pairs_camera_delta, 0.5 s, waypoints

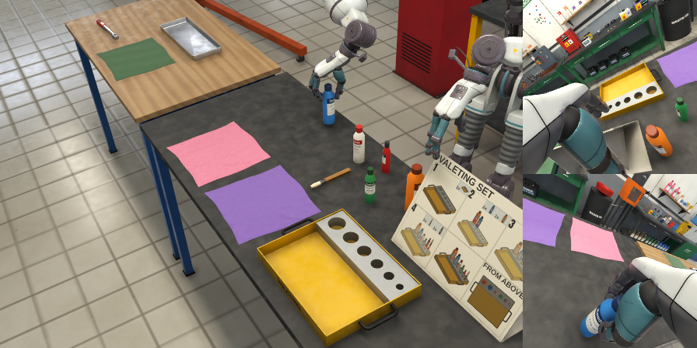R 242 -286 2168, 9 77 63, -100 5 9, 35, tips 21 28 153, 30 85 155, 6 83 154. L 507 -96 1632, 10 79 61, 73 -47 50, 119, tips 22 14 152, 30 -130 154, 6 -130 154. Base. Camera 1288, -9 -77 -63

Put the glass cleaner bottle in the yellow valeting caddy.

R: position x=-8 y=+27 z=-100 rotation rx=+0.2 ry=-1.7 rz=-2.3 grip=-15 thumb thumb_x=+3 thumb_y=+30 thumb_z=-8 index index_x=+0 index_y=-21 index_z=-6 middle middle_x=+1 middle_y=-9 middle_z=-3 | L: position x=+0 y=+0 z=+0
